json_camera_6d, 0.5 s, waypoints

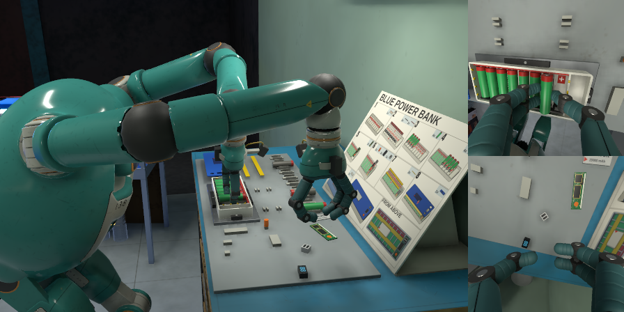R 164 118 826, 4 95 30, 90 -17 40, 22, tips 0 -21 130, 12 19 131, -12 19 131. L -3 93 1070, -1 86 51, 14 50 -85, 13, tips 0 16 146, 12 -15 147, -12 -15 147. Base. Camera 481, -2 -95 -32
{"right": {"position": [0.164, 0.118, 0.826], "rotation": [-0.429, -0.258, 0.866, 0.902, -0.167, 0.397], "gripper": 0.022, "thumb": [0.000, -0.021, 0.130], "index": [0.012, 0.019, 0.131], "middle": [-0.012, 0.019, 0.131]}, "left": {"position": [-0.003, 0.093, 1.070], "rotation": [0.990, -0.065, 0.124, 0.140, 0.501, -0.854], "gripper": 0.013, "thumb": [0.000, 0.016, 0.146], "index": [0.012, -0.015, 0.147], "middle": [-0.012, -0.015, 0.147]}, "base": [0.000, 0.000, 0.000]}

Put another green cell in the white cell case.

{"right": {"position": [0.164, 0.118, 0.826], "rotation": [-0.429, -0.258, 0.866, 0.902, -0.167, 0.397], "gripper": 0.023, "thumb": [0.000, -0.020, 0.130], "index": [0.012, 0.020, 0.131], "middle": [-0.012, 0.020, 0.131]}, "left": {"position": [0.013, 0.080, 1.065], "rotation": [0.990, -0.069, 0.123, 0.141, 0.460, -0.877], "gripper": 0.023, "thumb": [0.000, 0.021, 0.146], "index": [0.012, -0.020, 0.147], "middle": [-0.012, -0.020, 0.147]}, "base": [0.000, 0.000, 0.000]}
